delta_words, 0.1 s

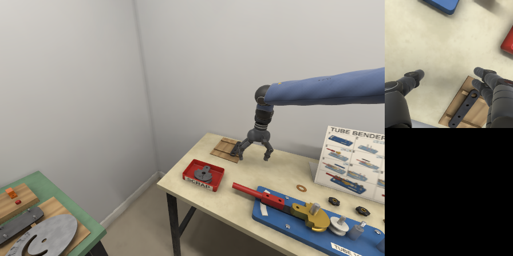R 339 502 648, -2 100 -1, -99 -2 14, 112, tips 0 -68 176, 15 67 178, -15 67 178. Base. Camera 584, 0 45 90, 100 0 0

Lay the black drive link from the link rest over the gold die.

R left 12 down 7 away 63 cw 13 open 1t500500500i500501500m500500500 B500500500
